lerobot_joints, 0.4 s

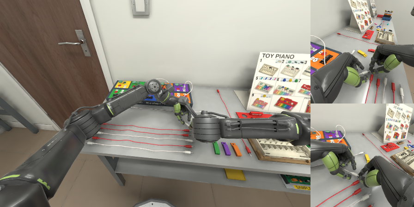R joints 87 38 -95 131 43 -103 146, 444 -125 36, 30 26 -92, 67 -75 1, 0, tips 15 40 124, 18 52 126, 6 44 69, -10 41 61, -21 40 55. L joints 67 15 -66 75 99 -63 9, 474 -99 37, -53 -37 -76, -61 79 3, 10, tips 15 -30 124, 15 -66 126, 6 -43 74, -10 -41 66, -21 -39 60. Torso joints 240. Base. Head 6 42. Camera 105 8 466, 74 7 -67, 10 -100 0
{"right_j1.pos": 86.5, "right_j2.pos": 38.2, "right_j3.pos": -95.3, "right_j4.pos": 131.1, "right_j5.pos": 42.8, "right_j6.pos": -103.3, "right_j7.pos": 145.8, "right_grip.pos": 0, "right_thumb_x.pos": 14.7, "right_thumb_y.pos": 40.3, "right_thumb_z.pos": 123.9, "right_index_x.pos": 17.6, "right_index_y.pos": 51.8, "right_index_z.pos": 125.5, "right_middle_x.pos": 6.5, "right_middle_y.pos": 43.8, "right_middle_z.pos": 68.5, "right_ring_x.pos": -10.2, "right_ring_y.pos": 41.3, "right_ring_z.pos": 60.8, "right_little_x.pos": -21.1, "right_little_y.pos": 39.8, "right_little_z.pos": 55.3, "left_j1.pos": 67.5, "left_j2.pos": 14.9, "left_j3.pos": -65.7, "left_j4.pos": 74.8, "left_j5.pos": 98.9, "left_j6.pos": -62.7, "left_j7.pos": 9.2, "left_grip.pos": 11, "left_thumb_x.pos": 15.0, "left_thumb_y.pos": -29.5, "left_thumb_z.pos": 124.2, "left_index_x.pos": 15.1, "left_index_y.pos": -66.0, "left_index_z.pos": 125.7, "left_middle_x.pos": 6.0, "left_middle_y.pos": -43.5, "left_middle_z.pos": 74.5, "left_ring_x.pos": -9.9, "left_ring_y.pos": -40.6, "left_ring_z.pos": 66.0, "left_little_x.pos": -21.4, "left_little_y.pos": -39.2, "left_little_z.pos": 59.7, "t1.pos": 240.2, "forward.pos": 0.0, "left.pos": 0.0, "turn_left.pos": 0.0, "pan.pos": 5.7, "tilt.pos": 42.0}

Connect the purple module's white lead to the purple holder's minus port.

{"right_j1.pos": 84.7, "right_j2.pos": 39.8, "right_j3.pos": -97.0, "right_j4.pos": 130.0, "right_j5.pos": 39.2, "right_j6.pos": -99.2, "right_j7.pos": 143.2, "right_grip.pos": 0, "right_thumb_x.pos": 14.9, "right_thumb_y.pos": 43.4, "right_thumb_z.pos": 122.9, "right_index_x.pos": 17.4, "right_index_y.pos": 48.6, "right_index_z.pos": 124.5, "right_middle_x.pos": 6.4, "right_middle_y.pos": 43.8, "right_middle_z.pos": 68.7, "right_ring_x.pos": -10.4, "right_ring_y.pos": 41.1, "right_ring_z.pos": 60.8, "right_little_x.pos": -21.4, "right_little_y.pos": 39.8, "right_little_z.pos": 55.9, "left_j1.pos": 65.9, "left_j2.pos": 14.0, "left_j3.pos": -66.6, "left_j4.pos": 74.4, "left_j5.pos": 96.5, "left_j6.pos": -59.8, "left_j7.pos": 10.7, "left_grip.pos": 11, "left_thumb_x.pos": 15.2, "left_thumb_y.pos": -29.9, "left_thumb_z.pos": 124.3, "left_index_x.pos": 14.8, "left_index_y.pos": -66.3, "left_index_z.pos": 125.7, "left_middle_x.pos": 6.1, "left_middle_y.pos": -43.9, "left_middle_z.pos": 73.8, "left_ring_x.pos": -10.0, "left_ring_y.pos": -40.7, "left_ring_z.pos": 65.3, "left_little_x.pos": -21.4, "left_little_y.pos": -39.4, "left_little_z.pos": 59.8, "t1.pos": 240.2, "forward.pos": 0.0, "left.pos": 0.0, "turn_left.pos": 0.0, "pan.pos": 5.7, "tilt.pos": 42.0}
